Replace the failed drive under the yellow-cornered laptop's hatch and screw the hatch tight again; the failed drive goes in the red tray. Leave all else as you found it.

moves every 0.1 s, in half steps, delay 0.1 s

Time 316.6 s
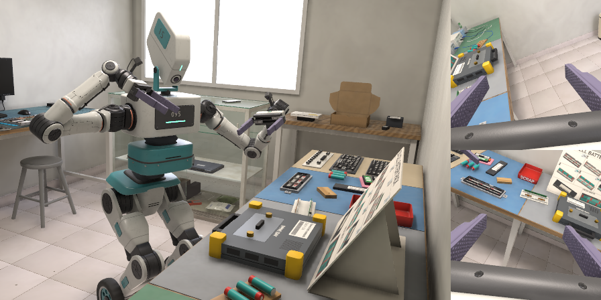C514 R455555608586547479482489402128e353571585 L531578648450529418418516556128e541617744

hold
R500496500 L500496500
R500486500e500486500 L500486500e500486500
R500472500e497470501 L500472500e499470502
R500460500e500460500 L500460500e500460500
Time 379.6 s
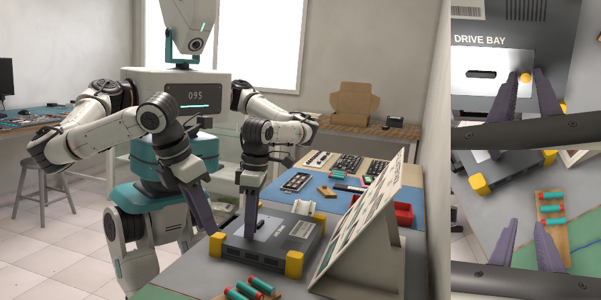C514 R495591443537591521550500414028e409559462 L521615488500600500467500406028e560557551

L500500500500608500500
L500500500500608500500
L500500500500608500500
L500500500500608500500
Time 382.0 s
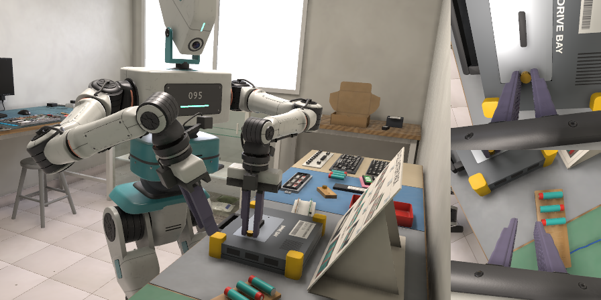C514 R495591443537591521550500414028e409559462 L521615488500600500593501464017e562546551

hold
hold
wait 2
L500500500498454499500
L500500500498408499500
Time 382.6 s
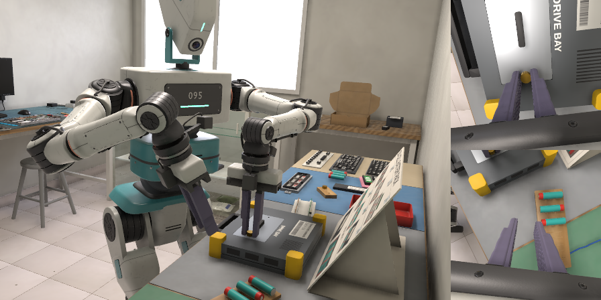C514 R495591443537591521550500414028e409559462 L521615488500600500594500465017e562546551

L500500500500394500500
L500500500500392500500
L500500500500390500500
L500500500500392500500
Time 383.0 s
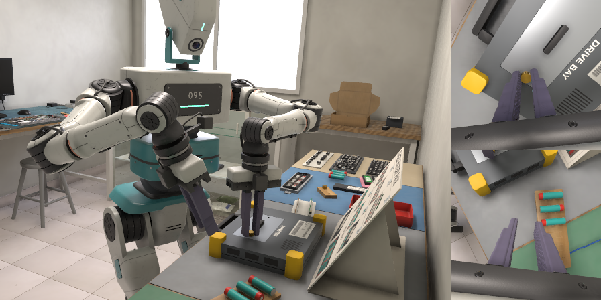C514 R495591443537591521550500414028e409559462 L521615488500600500590500544017e563546551

L500500500500392500500
L500500500500392500500
L500500500500392500500
L500500500500392500500
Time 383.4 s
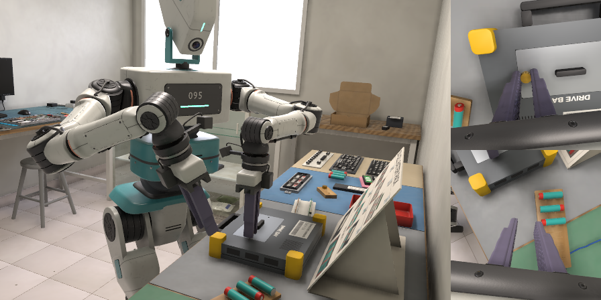C514 R495591443537591521550500414028e409559462 L521615488500600500529500596017e562547551

L500500500500392500500
L500500500500390500500e499514502
L500500500500390500500
L500500500500392500500
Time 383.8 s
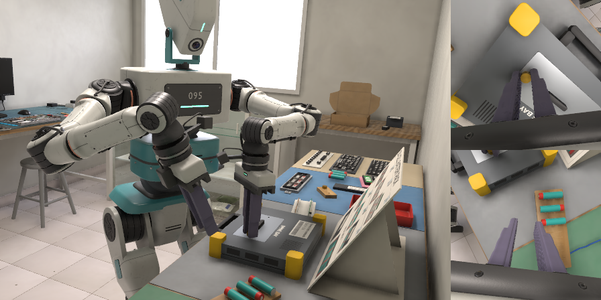C514 R495591443537591521550500414028e409559462 L521615488500600500449500586017e562549551

L500500500500392500500
L500500500500392500500
L500500500498392499500
L500500500498392499500
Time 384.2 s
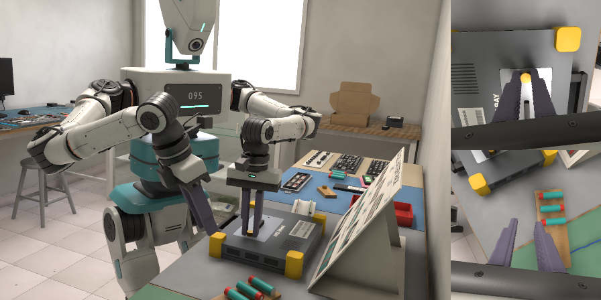C514 R495591443537591521550500414028e409559462 L521615488500600500402500521017e562551551

L500500500500392500500
L500500500500390500500
L500500500500390500500
L500500500500392500500e495520501
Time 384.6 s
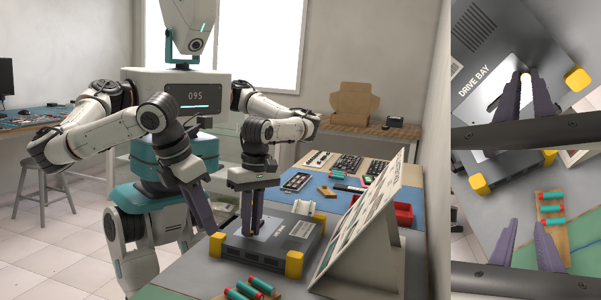C514 R495591443537591521550500414028e409559462 L521614488500600500418500442017e561553551

L500500500500392500500
L500500500500392500500
L500500500500392500500
L500500500500392500500
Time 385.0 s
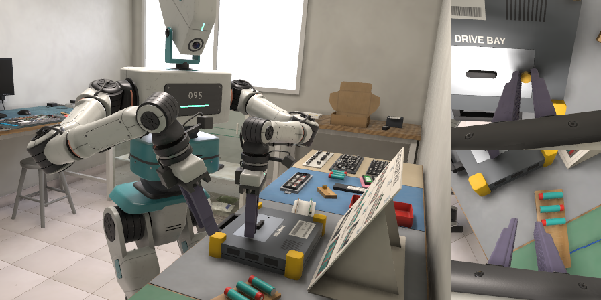C514 R495591443537591521550500414028e409559462 L521614488500600500487500401017e560557551

L500500500500392500500
L500500500500398500511
L500500500500430500500
L500500500500466500500
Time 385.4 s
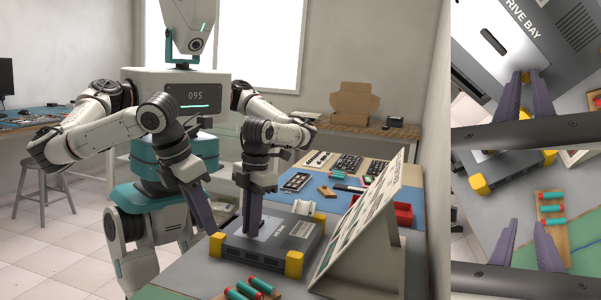C514 R495591443537591521550500414028e409559462 L521614488500600500559500419017e559560551

L500500500500488500500
hold
hold
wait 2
L500500500500546500500
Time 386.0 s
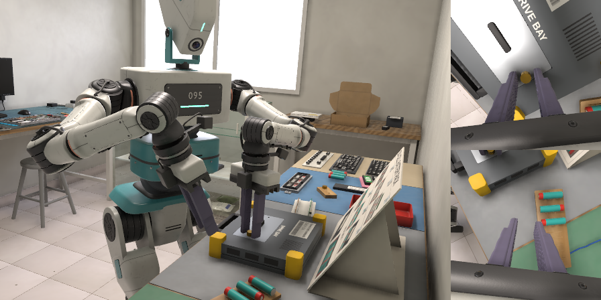C514 R495591443537591521550500414028e409559462 L521614488500600500566500425028e559561551

L500500500500592500500
L500500500500608500500
L500498500500608500500
L502500501500608500500
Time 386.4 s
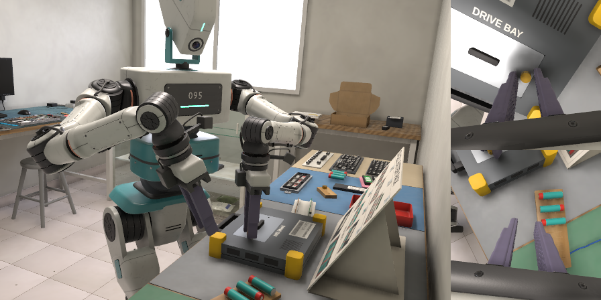C514 R495591443537591521550500414028e409559462 L521614488500600500507500400028e560558551

L503500499500608500500
L500500500500608500500
L500500500500608500500
L500500500500608500500
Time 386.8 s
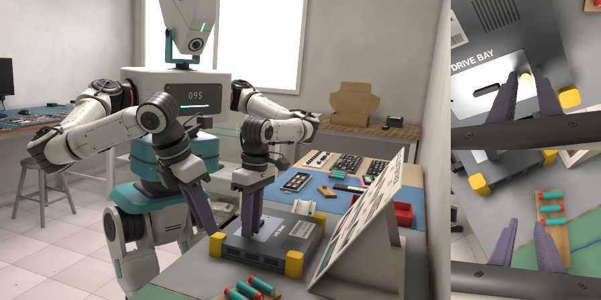C514 R495591443537591521550500414028e409559462 L521614488500600500432500427028e561555551

L501500498500608500500
L500500500500608500500
L500500500500608500500
L500500500500610500500
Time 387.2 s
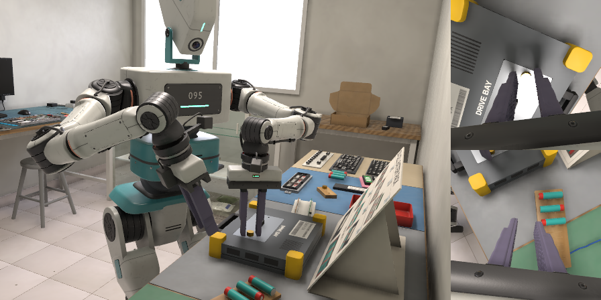C514 R495591443537591521550500414028e409559462 L521614488501600500400501500028e561552551

L500500500502610501500
L500498500502608501500
L500500500500608500500
L500500500500608500500
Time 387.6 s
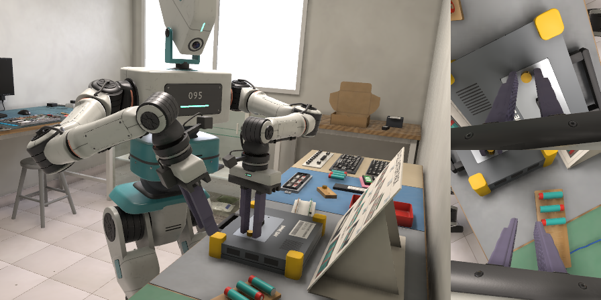C514 R495591443537591521550500414028e409559462 L521614488500600500433500574028e562549551

L498500499500608500500
L500500500500608500500
L500500500502608501500
L500500500502608501500
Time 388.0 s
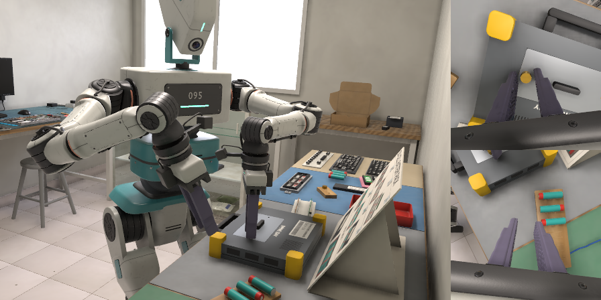C514 R495591443537591521550500414028e409559462 L521614488500600500508500600028e562548551

L500500500500610500500
L500500500500610500500
L500500500500608500500
L500500500500608500500
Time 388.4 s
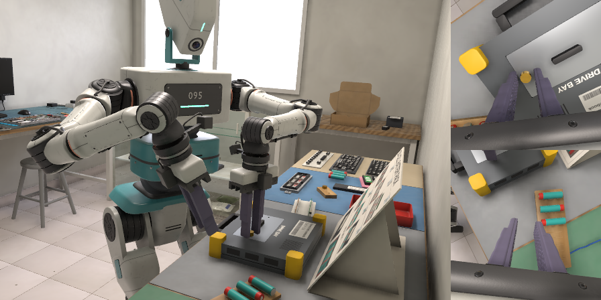C514 R495591443537591521550500414028e409559462 L521614488500600500579500561028e562546551

L500500500500608500500
L500500500500608500500
L500500500500602500484
L500500500500570500500
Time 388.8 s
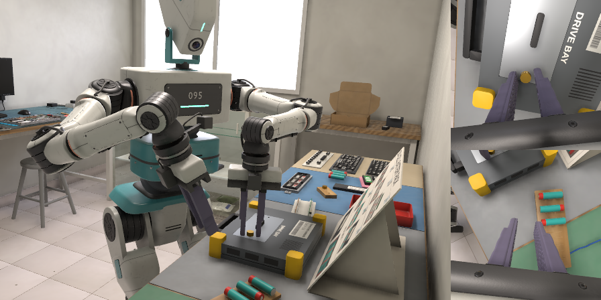C514 R495591443537591521550500414028e409559462 L521614488500600500599500484028e563545551

L500500500500534500500
hold
hold
L500500500500500500500
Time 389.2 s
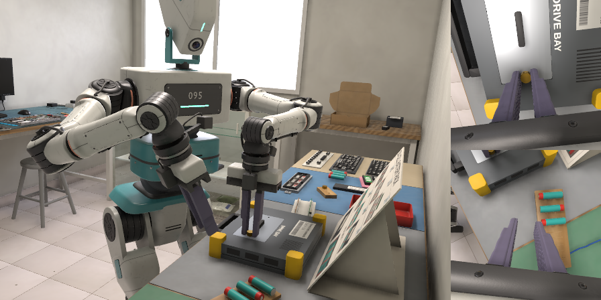C514 R495591443537591521550500414028e409559462 L521614488500600500592500461017e563545551

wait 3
L500500500500454500500e498508499
L500500500500408500500
L500500500500394500500
L500500500500392500500
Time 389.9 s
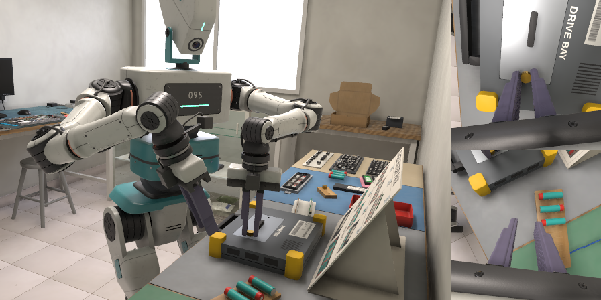C514 R495591443537591521550500414028e409558462 L521614488500600500600500494017e563546551

L500500500500392500500
L500500500500392500500
L500500500500392500500
L500500500500390500500
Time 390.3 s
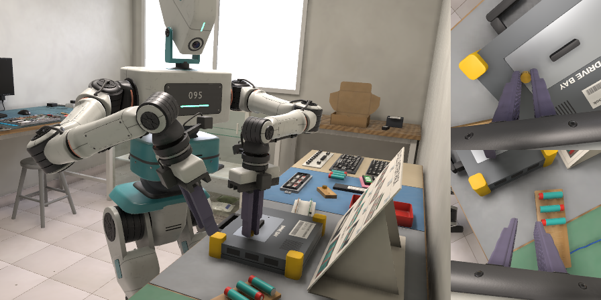C514 R495591443537591521550500414028e409559462 L521614488500600500573500569017e562547551

L500500500500390500500
L500500500500392500500
L500500500500392500500
L500500500500392500500
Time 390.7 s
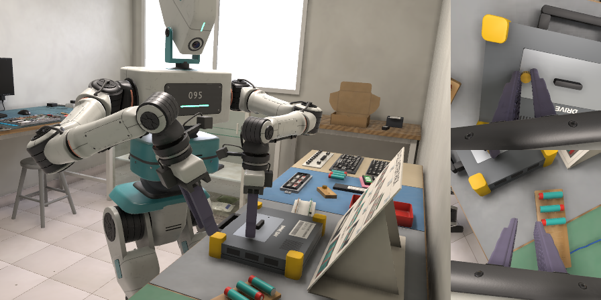C514 R495591443537591521550500414028e409558462 L521614488500600500499500600017e562548551

L500500500500392500500
L500500500500392500500e499514502
L500500500500392500500
L500500500500392500500
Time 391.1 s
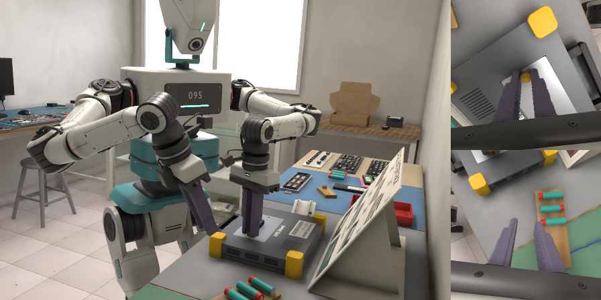C514 R495591443537591521550500414028e409559462 L521614488500600500426500567017e562550551

L500500500500390500500
L500500500500390500500
L501500498500392500500
L501500498500392500500
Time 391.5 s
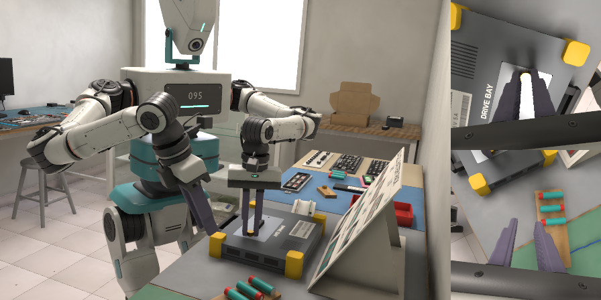C514 R495591443537591521550500414028e409559462 L521614488500600500400500491017e562552551

L501500498498392499500
L501500498498392499500
L500500500500392500500
L500500500500390500500e495518501
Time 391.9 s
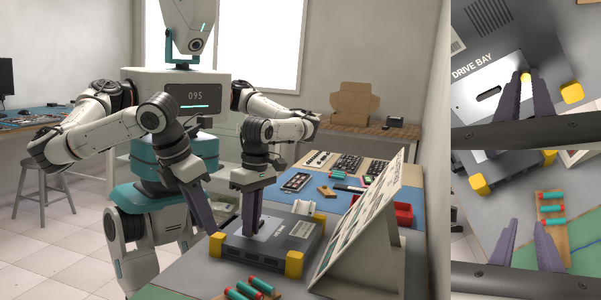C514 R495591443537591521550500414028e409559462 L521614488500600500439500421017e561554551

L500500500500390500500
L500500500500392500500
L500500500500392500500
L500500500500398500511
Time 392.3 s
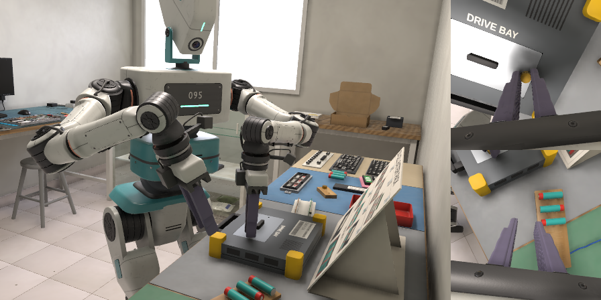C514 R495591443537591521550500414028e409558462 L521614488500600500517500401017e560558551

L500500500500430500500
L500500500500468500500
L500500500500490500500
hold
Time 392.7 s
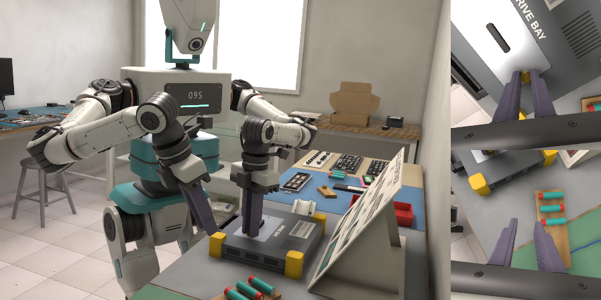C514 R495591443537591521550500414028e409559462 L521614488500600500565500424017e559560551

L500500500500500500500
hold
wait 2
L500500500500546500500
L500500500500592500500
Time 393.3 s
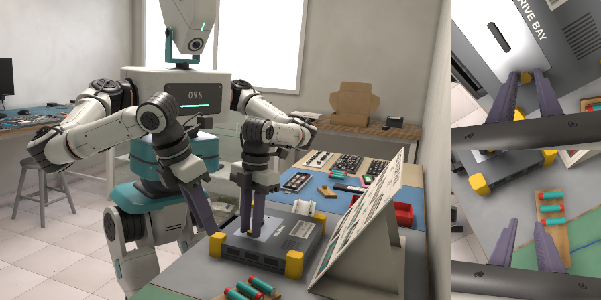C514 R495591443537591521550500414028e409559462 L521614488500600500562500422028e559560551

L502500501500606500500
L500500500500608500500
L500500500500608500500
L500500500500608500500
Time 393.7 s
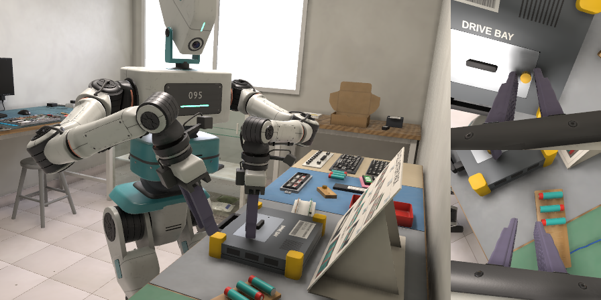C514 R495591443537591521550500414028e409559462 L521614488500600500486500401028e560556551

L500500500500608500500
L500498500500608500500
L500500500500608500500
L500500500500610500500
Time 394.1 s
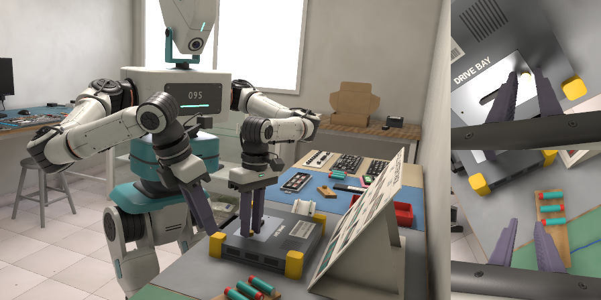C514 R495591443537591521550500414028e409559462 L521614488500600500418500442028e561553551

L500500500500610500500
L500500500500608500500
L500500500502608501500
L500498500502608501500e502496501
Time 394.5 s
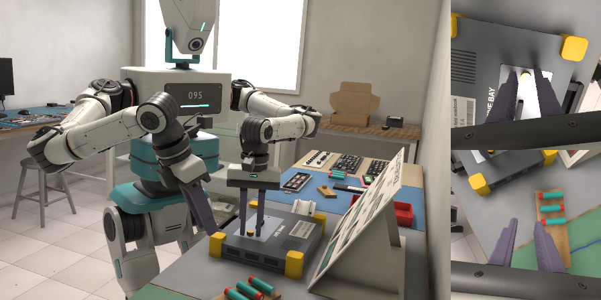C514 R495591443537591521550500414028e409559462 L521614488501600500402501522028e562551551

L500500500500608500500
L500500500500608500500
L500500500500608500500
L500500500500608500500
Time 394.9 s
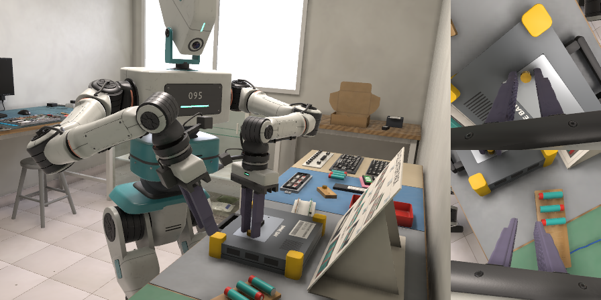C514 R495591443537591521550500414028e409559462 L521614488500600500449500586028e562549551

L500500500500608500500
L500500500502608501500
L500500500502610501500
L500500500500610500500
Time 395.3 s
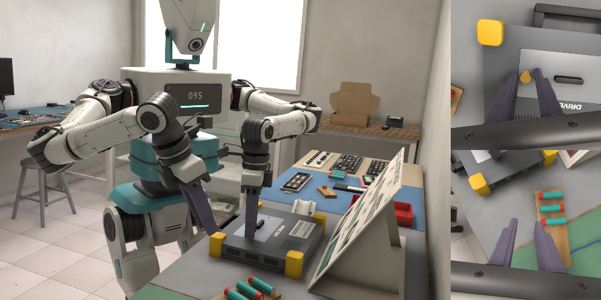C514 R495591443537591521550500414028e409559462 L521614488500600500529500596028e562547551

L500500500500608500500
L500500500500608500500
L500500500500608500500
L500500500500608500500
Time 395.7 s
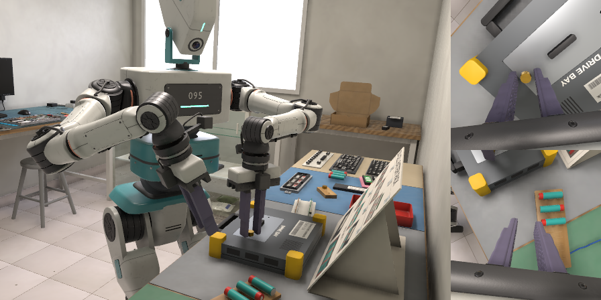C514 R495591443537591521550500414028e409559462 L521614488500600500590500543028e563546551

L500500500500608500500
L500500500500602500484
L500500500500570500500
L500500500500534500500
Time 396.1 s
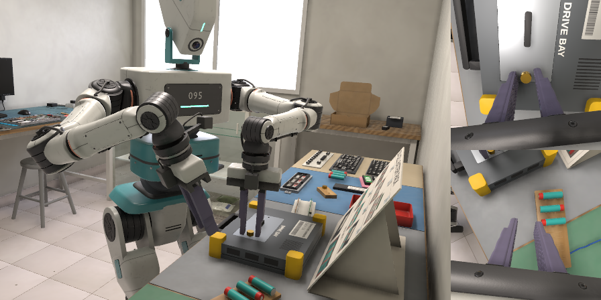C514 R495591443537591521550500414028e409559462 L521614488500600500595500469028e563545551

hold
hold
L500500500500500500500
hold
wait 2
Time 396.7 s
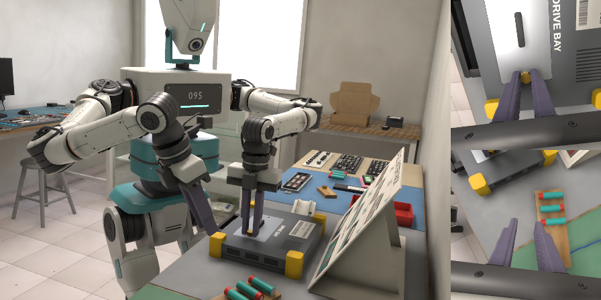C514 R495591443537591521550500414028e409559462 L521614488500600500592500460017e563545551

L500500500500458500500
L500500500500416500500
L500500500500402500500
L501500498500400500500
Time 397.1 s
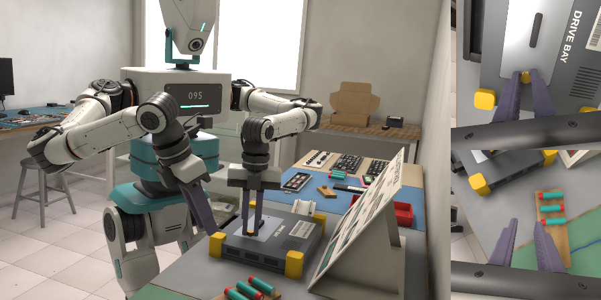C514 R495591443537591521550500414028e409559462 L521614488500600500600500500017e563545551

L501500498500400500500
L501500498500400500500e497514498
L501500498500400500500
L501500498500400500500
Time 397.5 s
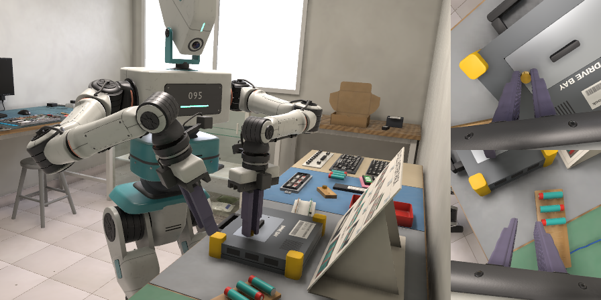C514 R495591443537591521550500414028e409559462 L521614488500600500572500569017e562547551

L501500498500400500500
L501500498500400500500
L500500500500400500500
L500500500500400500500
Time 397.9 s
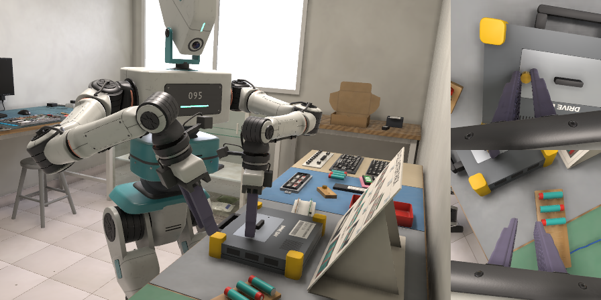C514 R495591443537591521550500414028e409559462 L521614488500600500505500600017e562548551

L500500500500400500500
L500500500500400500500
L500500500500400500500
L500500500500406500500
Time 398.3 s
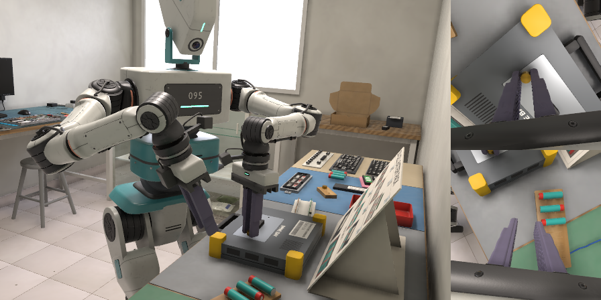C514 R495591443537591521550500414028e409559462 L521614488500600500435500576017e562549551

L500500500500436500500
L500500500500470500500
L500496500500490500500
L500492500
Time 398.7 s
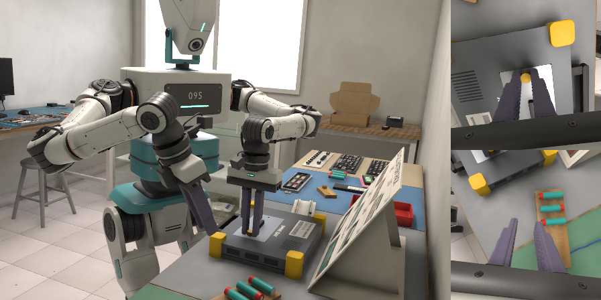C514 R495591443537591521550500414028e409559462 L521614488500600500410500544017e562550551

hold
L500498500500500500500
hold
hold
R512502523499492502500 L501470503
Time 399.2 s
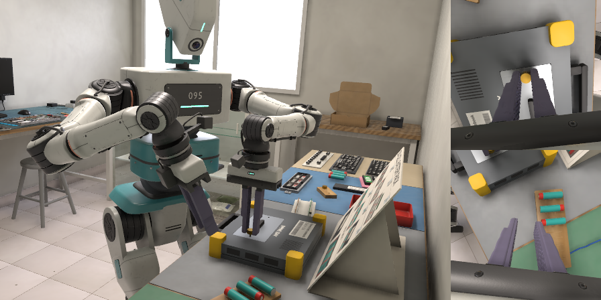C514 R495591443537591521550500414028e409559462 L521613488500600500410500543017e562550551

R528504548499484502500 L507442511500498500500
R540504571499478502500 L532450544500496500500
R545506586499474502500 L557472581500492500500
R550506593499472502500 L571488601502490501500
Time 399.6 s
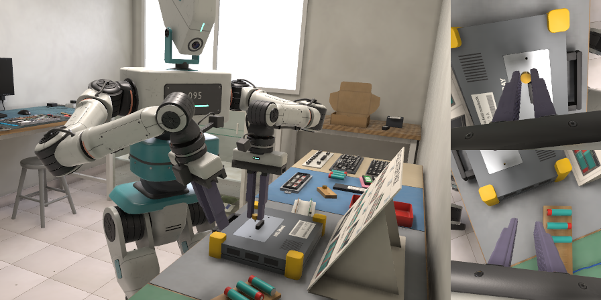C514 R502592455533591525561500421028e414560462 L525604495500600499409500541017e566546554

R552506594499472502500 L575498606503488499500
R550506593500472500500 L573502606503488499500
R550508593502472501500 L573502606502490501500
R550506593503472499500 L573502606502490501500
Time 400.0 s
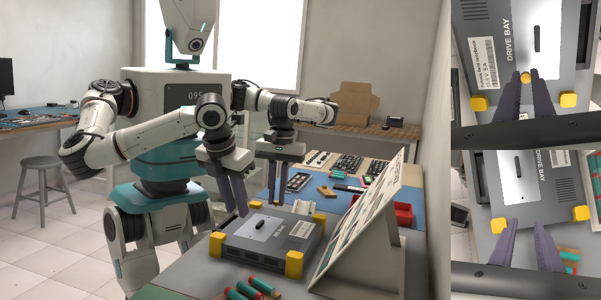C514 R513594476526592530577500436028e425561464 L542603518500600499406501533017e582547576

R551506592501472498500 L574502607503490499500
R549508588501472498500 L573502606503490499500
R543510578503476499500 L574500605502488501500
R527522550503484499500 L574500605502488501500
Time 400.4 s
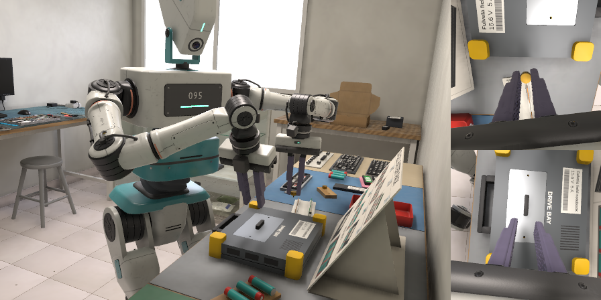C514 R524596496519591536588500453028e440562467 L558603541500600499403501526017e589546605

R511530520 L573500606503490499500
R501522505 L572500604503490499500
R500506500501500498500 L572500604502490501500
R500500500 L574500605500490500500
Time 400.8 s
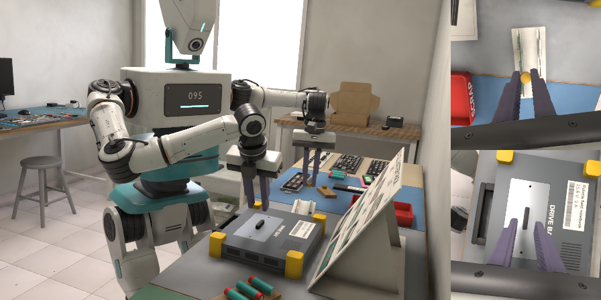C514 R526600500517591538591500458028e444564470 L574603564500600500402500518017e585543635

L574500605501488498500
L574500605503488499500
L572502604503490499500
L570508600501490498500e448486558
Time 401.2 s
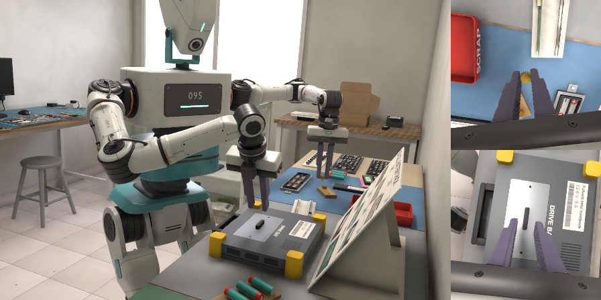C514 R526600500518591538591500458028e444565470 L590603587500600500400500510017e573536658

L562516589501490498500e458492541
L540534555
L515548522
L503532502
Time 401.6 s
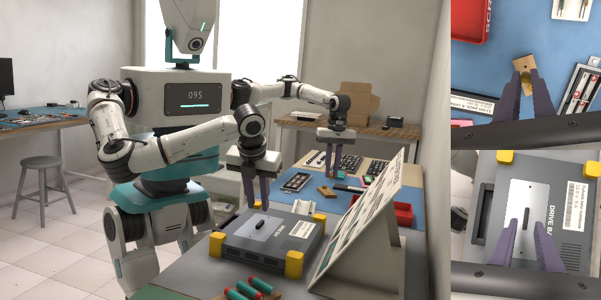C514 R526600500518591538591500458028e444565470 L601609603500600500400500504017e564534667

L499512497
hold
hold
R506520510 L500524500
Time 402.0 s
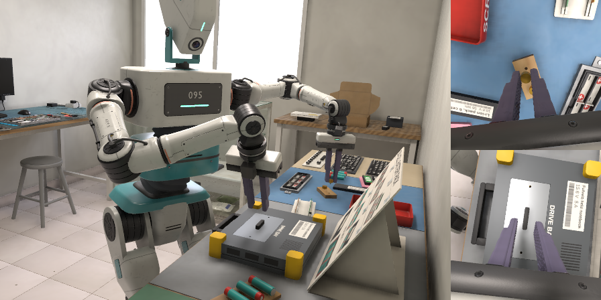C514 R526600500518591538591500458028e444564470 L601612602500600500400500504017e564533667

R510538522 L498548499
R513546526 L500542500
R512544523 L500524500
R505538515 L500516500
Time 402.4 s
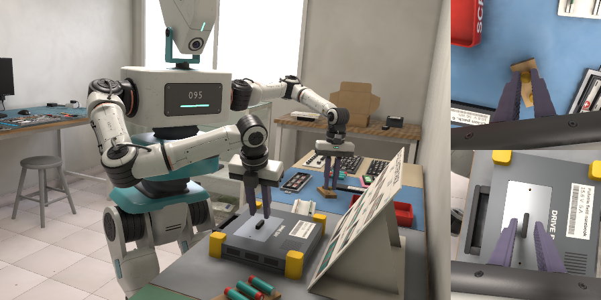C514 R529608505517591538591500458028e445568472 L601620602500600500400500504017e565533666

R501530505500500500472 L500514500
R500518500 L500508500
R500508500
hold
